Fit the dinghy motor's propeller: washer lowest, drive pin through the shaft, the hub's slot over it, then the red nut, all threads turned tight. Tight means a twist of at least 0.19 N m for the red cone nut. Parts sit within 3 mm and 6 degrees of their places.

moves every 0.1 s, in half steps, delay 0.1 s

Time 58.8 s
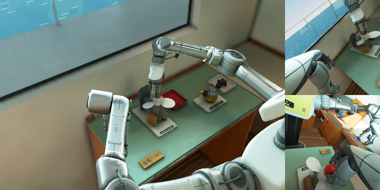C541 R518721514500600500474500403032t515526635i525574636m507574635r489543571e605683519 L460701448500600500527500404059t512487634i526411636m507411636r489456571e485660337

Rt500503499i500498499m500499499
Rt501512497i499494498m500495497r500500498
R504500499502506501500t502521495i499491497m499492497r500500497
R504498499502542501500t502523493i498489497m499490496r500500497e543496529
R506498500500584500500t502522494r500500497
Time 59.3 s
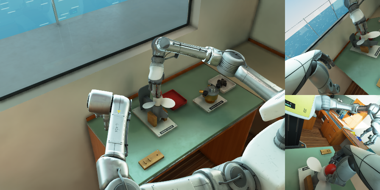C541 R518721514501600501470501405028t515528634i526572635m507572635r489543569e604683518 L461701448500600500527500404059t512487634i526411636m507411636r489456571e485660337

R506498500499604502500t502522494i498489497m500491497r500500497e601476553
R506498500499610502500t502521494r500500497
R505498497499604502500t502521494r500501497e575438516
R505498497499598502500t501521494r500501497e551420496
R505498497501596502500t501521494r500501497
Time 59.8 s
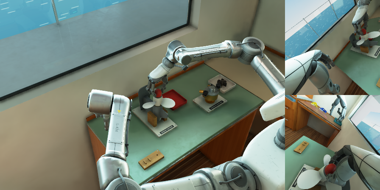C541 R518721514502600500405502468027t515529634i526572635m506572635r489544565e627673528 L461701448500600500527500404059t512487634i526411636m507411636r489456571e485660337

R505498497501596502500t501521494r500501497
R505498497501598502500t501521494
R505500497500604500500t501520494i498488497r500501498
R503500497500608500500t501520494r500502499e440464457
R503498497502610501500t501520494
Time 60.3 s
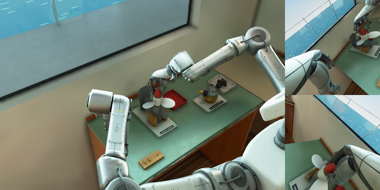C541 R518722514501600498417501556027t515529634i526573636m506573635r489545561e628658523 L461701448500600500527500404059t512487634i526411636m507411636r489456571e485660337

R503498497502610499500t501520494
R502500499502612499500t501520494i498487496e404484430
R502498499502612499500t501520494
R502498499503610497500t501520494e401500417
R502498499501610496500t501520494
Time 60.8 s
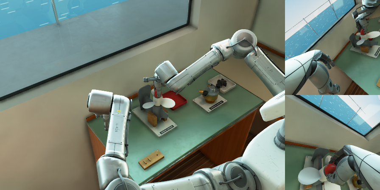C541 R518722514499600499505501600027t515529634i526572635m507572635r489547560e607651507 L461701448500600500527500404059t512487634i526411636m507411636r489456571e485660337

R504500499501610498500t501521494e406526414
R504498499501598498500t500513497i499493498m500494498e418530417
R503498497502566499500t500503500i500499500m500499500
R503498497502534499500t500500499i500501500m500501500
Rt500499500i500501500m500501500
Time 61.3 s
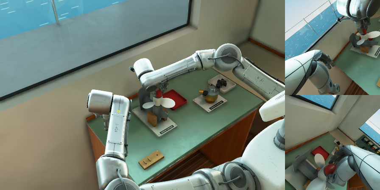C541 R518722514500600500575500566029t515528634i527573635m507573635r489547560e587656489 L461701448500600500527500404059t512487634i526411636m507411636r489456571e485660337

R504498499500484500500m500501500
R504498499500440500500t500499500i500501500m500501500
R504498499500406500500t499497500i500504500m500504500e560454545
R506498500499394502500t499494500i499507500m500507500r500498504
R506496500499392502500t499495500m500506500r500499505
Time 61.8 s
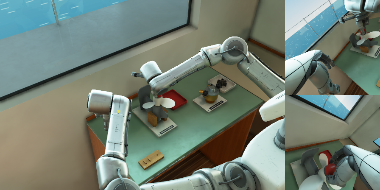C541 R518722514500600500538500593035t514525634i527576635m507576635r489547560e594651493 L461701448500600500527500404059t512487634i526411636m507411636r489456571e485660337

R504498499499390502500t500498500i499503500m500503500r500499506e585486567
R502498499498390501500r500499506
R504498499498390501500
R504498501499392502500r500498504e582526568
R504498501499392502500
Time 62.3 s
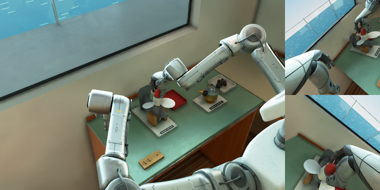C541 R518722513501600500441501581043t514521634i526581635m507581635r489544569e617648511 L461701448500600500527500404059t512487634i526411636m507411636r489456571e485660337

R504496501498394501500
R503498503498402501500e543538540
R503498505497408503500
R501496502497410503500e506572535
R500496500498408501500e486614540
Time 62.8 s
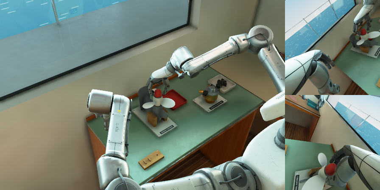C541 R519722513501600501400501501043t514522634i526581635m507581635r489543571e631656523 L461701448500600500527500404059t512487634i526411636m507411636r489456571e485660337

R501498502498406499500
R503500505498398499500
R502498501498392499500
R501498496496390499500
R502500494496408499500t501503500i500497500m500497500
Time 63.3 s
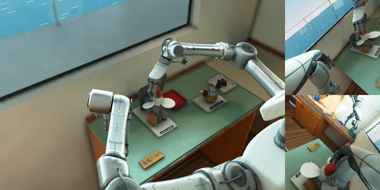C541 R518721514500600502439501420043t514522634i526580635m507581635r489543571e620679526 L461701448500600500527500404059t512487634i526411636m507411636r489456571e485660337

R504500495499440498500t501507500i500493500m500493500
R507498498501470498500t502510500i500490500m500490500
R508498500499488498500t501504500i500495500m500496500
Rt500505498i500500499m500500499
Rt501512497i499497499m500496498r500500497
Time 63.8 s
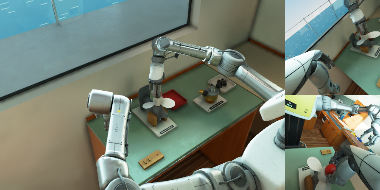C541 R518721514500600500475500403031t515527634i526574636m506574636r489543571e604683518 L461701448500600500527500404059t512487634i526411636m507411636r489456571e485660337

Rt501519494i499492497m500492496
R505498497502524501500t501518495m500491497r500500497e525494516
R505498497502568501500t501519495i499490498m500490497r500500497
R505496497500598500500t501519495r500500497e599476552
R507496498499610502500t501519495r500500497
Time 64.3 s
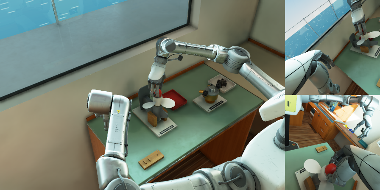C541 R518722514501600501445502416028t515529633i526573635m507573634r489543567e611682522 L461701448500600500527500404059t512487634i526411636m507411636r489456571e485660337

R505498497499608502500t501519495r500501497
R503498497499602504500t501519495r500501497e560426503
R503498497499596504500t501519495r500501497
R505498497499594502500t501519494r500501498
R505498497500596500500t501519495r500501498e492440471
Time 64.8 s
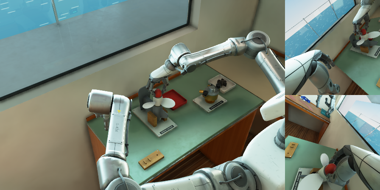C541 R518722514501600500400501495028t515529634i526573635m507573635r489544562e631665527 L461701448500600500527500404059t512487634i526411636m507411636r489456571e485660337

R503500497502602501500t501519495r500501499
R503500497502608501500t501518495i498490497r500502499
R503498497502612501500t501518495e429468450
R502498499502610501500t501518495
R502498499502610499500t501518495e408480431
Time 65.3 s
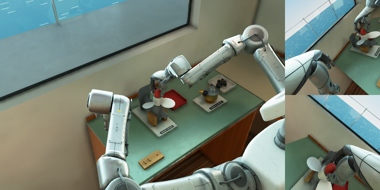C541 R518722513500600499440501580028t515530634i526573635m507574635r489547560e622652517 L461701448500600500527500404059t512487634i526411636m507411636r489456571e485660337

R502498499502610499500t501518495
R502500499502612499500t501518495e400502421
R504500499501612498500t501518495e401510417
R504498499501610498500t501519495
R504498499501606496500t500515496i499492498m500493498
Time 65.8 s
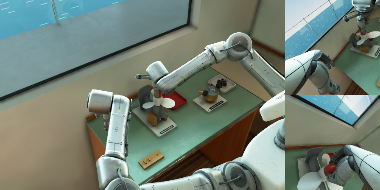C541 R518722513499600499537502593028t515529634i526573635m507573635r489547560e599649499 L461701448500600500527500404059t512487634i526411636m507411636r489456571e485660337

R504498499501578498500t500506498i500497499m500497499
R505498497502546499500t500500499i500501500m500501500e458528458
Rt500499500
R505498497500498500500i499502500m500501500e489498482
R504498501500456500500t500500501m500501500e519472506
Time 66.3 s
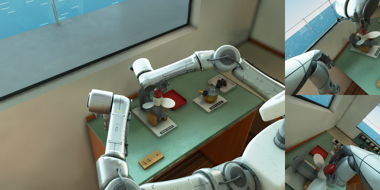C541 R518722513500600500577500564031t515527634i526574635m507574635r489547560e586657487 L461701448500600500527500404059t512487634i526411636m507411636r489456571e485660337

R504498501500416500500t500498500i500502500m500503500
R506498500500394500500t499494500i500505500m500506500r500499503
R506496500499390502500r500499505
R504496499499390502500t499496500m500503500r500499506
R502498499499390502500t500499500r500499506
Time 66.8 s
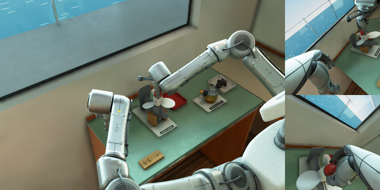C541 R518722514501600500507500600042t514522634i526580635m507580635r489546564e600646497 L461701448500600500527500404059t512487634i526411636m507411636r489456571e485660337

R502498499498390501500r500499505
R504498499498390501500r500498504e585524573
R504498499497390503500r500498503
R504496499497392503500e569536558
R504496501499396504500
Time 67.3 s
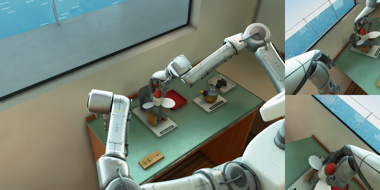C541 R518722513502600500419502558043t514521634i526580635m507580635r489543571e623649516 L461701448500600500527500404059t512487634i526411636m507411636r489456571e485660337

R501496502499402504500
R501498502499408502500
R500496500498410501500e494600540
R502496501498408501500e474634540
R505500506498400501500
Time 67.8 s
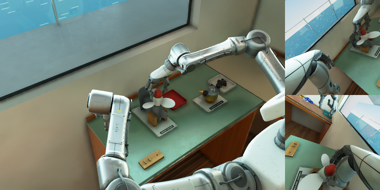C541 R518722513501600501403501474043t514521634i526580635m507580635r489543571e630663526 L461701447500600500527500404059t512487634i526411636m507411636r489456571e485660337

R503500503498394499500
R502498499498390499500
R501496496498398499500t500502500i500499500m500499500
R503498497498426499500t501506500i500496500m500495500
R505498497499458498500t501509500i500492500m500492500
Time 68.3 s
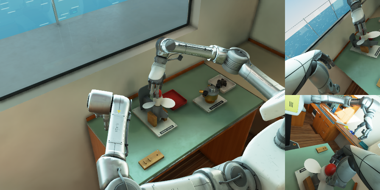C541 R518722514499600500463500407042t514522634i526580635m507580635r489543571e611683522 L460701448500600500527500404059t512487634i526411636m507411636r489456571e485660337

R506498500501482498500t502510500i500490500m500490500
R506498500t500501499i500501500m500501500
Rt500508498i499501500m500499499r500501498
Rt501516495i499497498m500495497r500500497
R505498497500510500500t501519495i499493498m500492497r500500497e505496504
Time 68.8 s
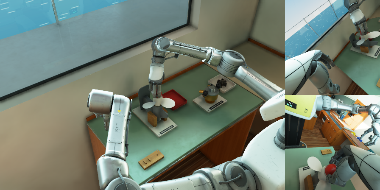C541 R518722514500600500475500403031t515528634i525575635m507575635r489544570e604683518 L461701448500600500527500404059t512487634i526411636m507411636r489456571e485660337

R503498497500550500500t501517495m500492497r500500497e553492532
R505498497500590500500t501519495i499492499m499490497r500500497
R507496498499608502500t501519495r500500497
R505498497499608502500t501519495r500501497e588456532
R503498497499602502500t501518495r500501497e566434511
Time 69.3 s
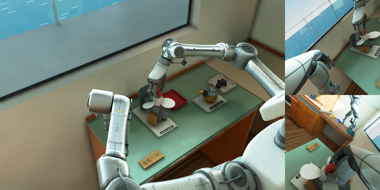C541 R518722514501600501421502438028t515530634i526574635m506574634r489543565e620680527 L461701448500600500527500404059t512487634i526411636m507411636r489456571e485660337

R503498497501598502500t501519495i499492498r500501497e546416493
R503498497501596502500t501519495r500501497
R505498497501596502500t501519495
R505498497501598502500t501519495r500501498
R503500497502604501500t500518495r500501499e456462464
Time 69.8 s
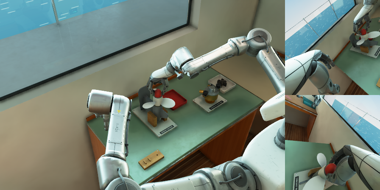C541 R518722514501600500403501524028t515530634i526574635m506574635r489545561e631661525 L461701448500600500527500404059t512487634i526411636m507411636r489456571e485660337

R502500499502610501500t500517495i499491498r500501499
R502498499502610501500t500517495e420470445
R502498501502610499500t500517495
R502498501502612499500t500517495e402488429
R502500501502610499500t500518495m501491497e402496423
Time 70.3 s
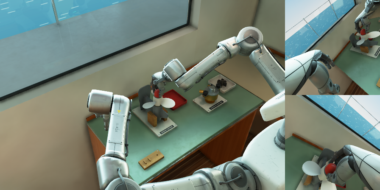C541 R518722513500600499468501595028t515530634i526574635m506574635r489546560e615652513 L461701448500600500527500404059t512487634i526411636m507411636r489456571e485660337

R502498501502610499500t500518495e401502417
R504498501501610498500t500518495
R504500501501610496500t500519494e406532414
R504498499501592496500t500510498i499496499m500496499e419532420
R503498497502560499500t500501500i500501500m500501500
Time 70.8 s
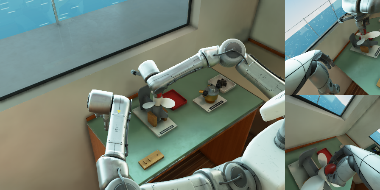C541 R518722514499600499563501578028t515529634i526573635m507573634r489546560e592653494 L461701448500600500527500404059t512487634i526411636m507411636r489456571e485660337

R504498499500530500500t500499500i500501500
R506498500500508500500i500501500m500501500
R504498499501474498500i500501500
R504498499500432500500t500500499i500502500m500502500
R504498499500402500500t499496500i500505500m500505500r500500501e566452546
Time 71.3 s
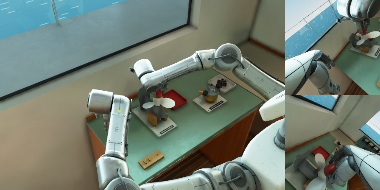C541 R518722513500600499567500574032t515527634i527575635m507575635r489546560e587656489 L461701448500600500527500404059t512487634i526411636m507411636r489456571e485660337

R506496500499392502500t499494500m500506500r500498505
R506496500499390502500i499504500m500504500r500497507
R504498499499390502500i499501500r500497507e584488569
R504500499499390502500r500499506
R504498499499390502500r500500504e586516569
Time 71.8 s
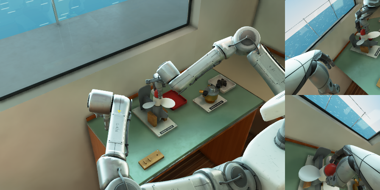C541 R518722513501600500474500597043t514521634i526580635m507581635r489543567e608646504 L461701448500600500527500404059t512487634i526411636m507411636r489456571e485660337

R504498499498390501500
R504496501498390501500e572536561
R503496503498394501500r500500501
R504496501499402504500
R502498501499408504500
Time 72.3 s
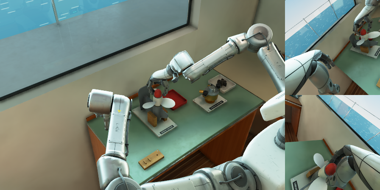C541 R519722513502600500405502531043t514521634i526580635m507581635r489543571e628652520 L461701448500600500527500404059t512487634i526411636m507411636r489456571e485660337

R501496502498410501500e502580536
R501496502498408501500e482616539
R503500503498404501500t500501500
R503500503498396499500
R501498498498392499500
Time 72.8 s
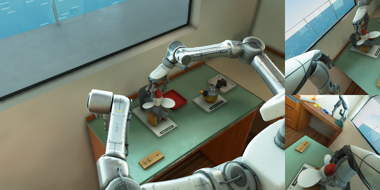C541 R518722514500600501415501447043t514521634i526580635m507581635r489543571e627673528 L461701448500600500527500404059t512487634i526411636m507411636r489456571e485660337

R501498496498392499500
R504498495498414499500t501503500i500497500m500497500
R506498495499444498500t501507500i500493500m500493500
R506498500501474498500t502510500i500490500m500490500
R506498500501492498500t501507500i500493500
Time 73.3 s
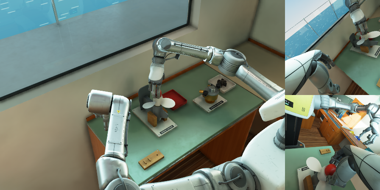C541 R518722514499600500474500404034t514525634i526575635m507576635r489543571e606683519 L460701448500600500527500404059t512487634i526411636m507411636r489456571e485660337

Rt500504499i500501500m500501500r500500499
Rt501512497i499498499m499498498r500500497
Rt501520494i499494498m499494497
R504498499500532500500t501518495i499492498r500500497e532492520
R503498497500576500500t501520494i499489497m500490497r500500497
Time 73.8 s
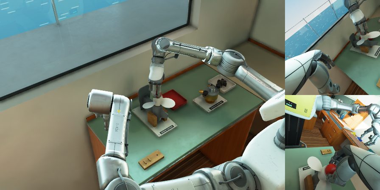C541 R518722514500600500472500404029t515529634i526573635m506574634r489543569e604683518 L461701448500600500527500404059t512487634i526411636m507411636r489456571e485660337

R505498497500602500500t501519495r500500497
R507498498499610502500t501519495r500500497e597458539
R505498497499608502500t501519495r500501497
R503498497501600502500t501519495r500501497e556414495
R503498497501596502500t501519494r500501497
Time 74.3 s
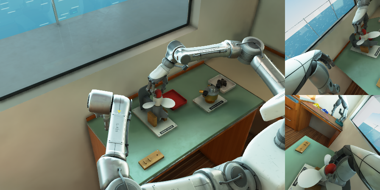C541 R518722514502600500406502465028t515529634i526573635m506573634r489544564e627673528 L461701448500600500527500404059t512487634i526411636m507411636r489456571e485660337

R505498497499594502500t501520494
R505498497499592502500t501519494r500501498
R505498497501598502500t501519494
R503498497502606501500t501519494r500502499e445464459
R503498497502610501500t500518495
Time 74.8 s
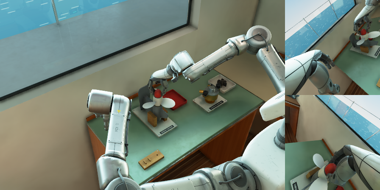C541 R518722514501600499414501551027t515530634i526573635m507574634r489545561e628656522 L461701448500600500527500404059t512487634i526411636m507411636r489456571e485660337

R502498499502612501500t500518495e414472437
R502498499502612499500t500518495
R502498499502610499500t500519494
R502498499502612499500t500519494e400504421
R504498499502612499500t500519494e403508413
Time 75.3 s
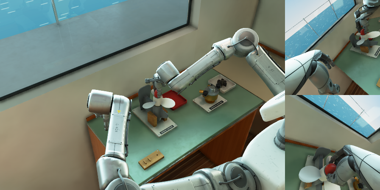C541 R518722513499600499498501600028t515529634i526573635m507573634r489547560e608650507 L461701448500600500527500404059t512487634i526411636m507411636r489456571e485660337

R504498499501610498500t500520495
R504498499501604498500t500515496i498492498m500494498
R504498499501574498500t500505499i499497500m500498500
R505498497501542498500t500500499i500501500m500501500e458526458
R505498497t500499500
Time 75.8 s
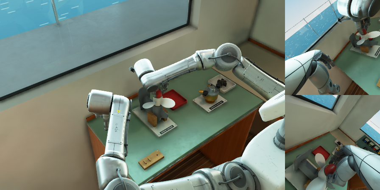C541 R518722514499600499575501567029t515528634i526573635m507573635r489547560e588656490 L460701448500600500527500404059t512487634i526411636m507411636r489456571e485660337

R505498497502494499500i500501500m500501500e492496483
R504498499502452501500t500499500i500501500m500501500e521468508
R504498501500414500500t500498500i500503500m500503500
R506498502500394500500t499495500i500505500m500505500r500499503
R504498499499390502500r500499506
